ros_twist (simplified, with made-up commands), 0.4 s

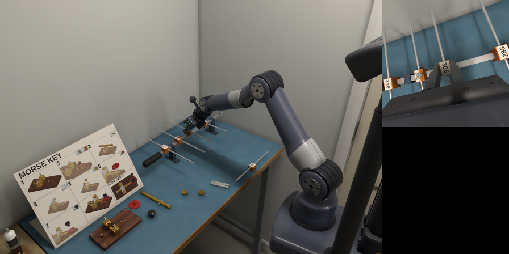R 708 -184 113, 57 -10 -82, -18 -98 0, 23. Base. Camera -30 969 994, 45 -72 -54, -85 -52 -2

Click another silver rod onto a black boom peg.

twist: {linear: {x: 0.001, y: -0.002, z: -0.029}, angular: {x: 0.00, y: 0.00, z: 0.00}}
gripper: {position: 0.000}
cmd_vel: {linear: {x: 0.000, y: 0.000}, angular: {z: 0.000}}
